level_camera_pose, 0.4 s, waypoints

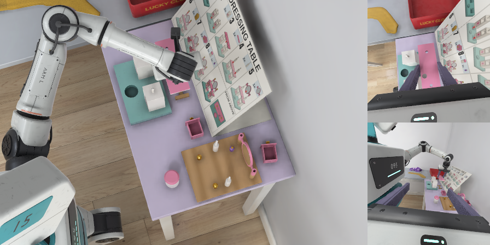R -83 1296 76, -20 16 97, 98 1 20, 128. L -41 1434 656, -12 89 44, 96 -1 28, 57. Base. Camera 2350, 0 95 32, 100 0 0
R479824269480516597598501520128 L490859414488589544596499528057 B500500500

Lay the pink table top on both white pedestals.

R479824269481517597598501520128 L474855410487589544596500529047
